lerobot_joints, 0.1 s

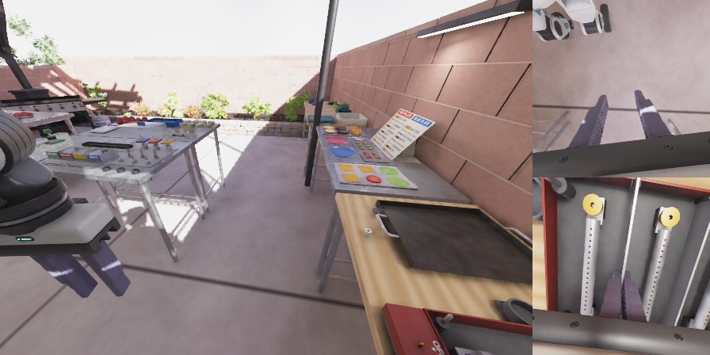R joints 96 126 -101 129 -96 87 105, 184 -502 922, 0 1 -100, -98 19 0, 3. L joints 115 68 -94 129 -71 99 -118, 330 270 1065, 0 0 -100, 0 100 0, 47. Torso joints 392. Base. Camera 160 -3 1384, 85 -3 -52, -3 -100 0
{"right_j1.pos": 95.7, "right_j2.pos": 126.2, "right_j3.pos": -100.7, "right_j4.pos": 129.3, "right_j5.pos": -96.0, "right_j6.pos": 87.4, "right_j7.pos": 104.6, "right_grip.pos": 3, "left_j1.pos": 114.6, "left_j2.pos": 68.0, "left_j3.pos": -94.1, "left_j4.pos": 128.6, "left_j5.pos": -71.2, "left_j6.pos": 98.8, "left_j7.pos": -118.2, "left_grip.pos": 36, "t1.pos": 392.5, "forward.pos": 0.0, "left.pos": 0.0, "turn_left.pos": 0.0}

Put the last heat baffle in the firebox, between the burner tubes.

{"right_j1.pos": 95.3, "right_j2.pos": 126.0, "right_j3.pos": -101.7, "right_j4.pos": 129.6, "right_j5.pos": -96.9, "right_j6.pos": 86.4, "right_j7.pos": 105.2, "right_grip.pos": 0, "left_j1.pos": 114.6, "left_j2.pos": 68.1, "left_j3.pos": -94.1, "left_j4.pos": 128.7, "left_j5.pos": -71.2, "left_j6.pos": 98.8, "left_j7.pos": -118.3, "left_grip.pos": 36, "t1.pos": 392.6, "forward.pos": 0.0, "left.pos": 0.0, "turn_left.pos": 0.0}
